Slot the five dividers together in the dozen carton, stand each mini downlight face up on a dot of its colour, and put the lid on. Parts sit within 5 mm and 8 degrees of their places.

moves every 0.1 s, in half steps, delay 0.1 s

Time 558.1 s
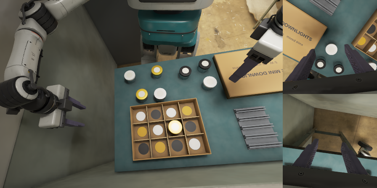C566 R416625279500600500491500600063e398566352 L566606309500600500430500429080e634546340

L486532512
L478554520
L472570526e488502482
L469584531e482502474
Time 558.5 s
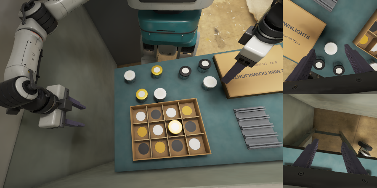C566 R416625279500600500491500600063e398566352 L562615313500600500430500429080e634547338

L469592533e475508466
L472586526
L480574520
L488556512
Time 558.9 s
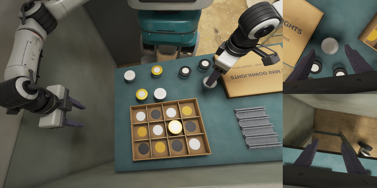C566 R416625279500600500491500600063e398566352 L556633319500600500430500429080e629548331

L496538506500502500500
L498520500
hold
L500500500
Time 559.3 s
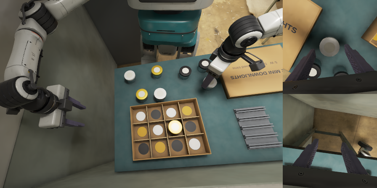C566 R416625279500600500491500600063e398566351 L555641320500600500429500429080e626551327

hold
L502496500
L504484494
L508468490
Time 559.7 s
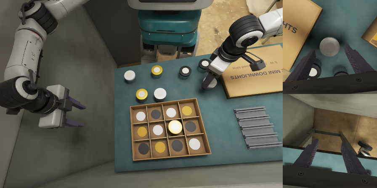C566 R416625279500600500491500600063e398566352 L555640320500600500429500429080e626551327

L516448484
L522430480e527482536
L528414474e525482538
L529406469e521484534
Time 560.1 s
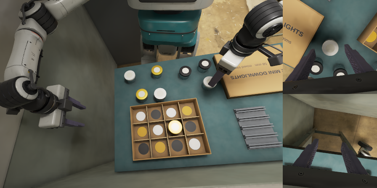C566 R416625279500600500491500600063e398566352 L559627316500600500429500429080e630549333

L528412474
L524424478
L516446484
L512464488
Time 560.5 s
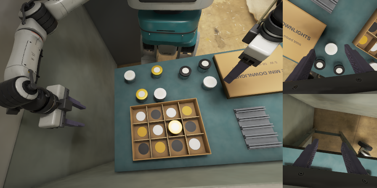C566 R416625279500600500491500600063e398566352 L564609310500600500429499429080e634546339

L506482494
hold
hold
hold
L494516504
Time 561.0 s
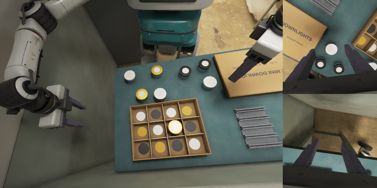C566 R416625279500600500491500600063e398566352 L565606309500600500429500429080e634545339

L488534512
L480554520
L474570526e490504484
L469584533e484506474
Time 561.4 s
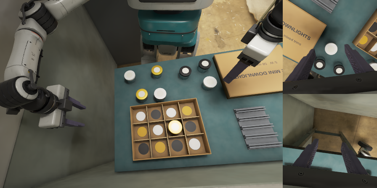C566 R416625279500600500491500600063e398566352 L563613312500600500429500429080e633546338

L469590533500498502500e477510468
L474586526e477510468
L480574520
L488556512
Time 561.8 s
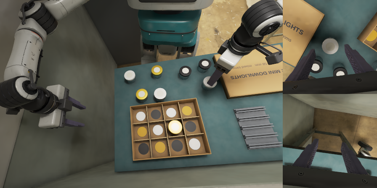C566 R416625279500600500491500600063e398566351 L557631318500600500430500429080e629548331

L496540506
L498520500e500518494
hold
hold
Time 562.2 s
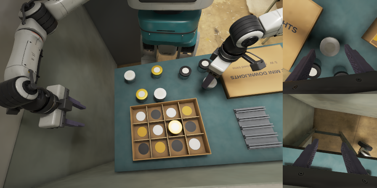C566 R416625279500600500491500600063e398566351 L555641320500600500430500429080e626551327

hold
L506486496
L512468490
L516446484
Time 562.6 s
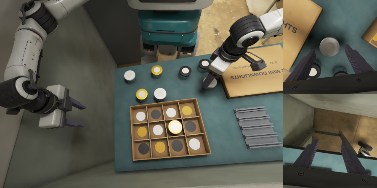C566 R416625279500600500491500600063e398566352 L555640320500600500430500429080e627551328

L520428480
L526414474
L530406471e517482532
L528412474e510482524
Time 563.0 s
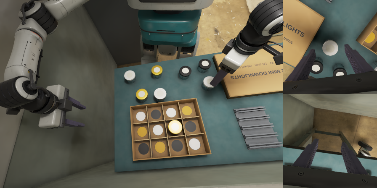C566 R416625279500600500491500600063e398566352 L560625315499600500430499429080e632549335

L524426478e504484516
L518446482
L512464488
L506482494
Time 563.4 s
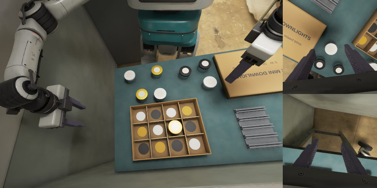C566 R416625279500600500491500600063e398566352 L565608310499600500430499429080e634546339

L502494498
hold
hold
L494516506
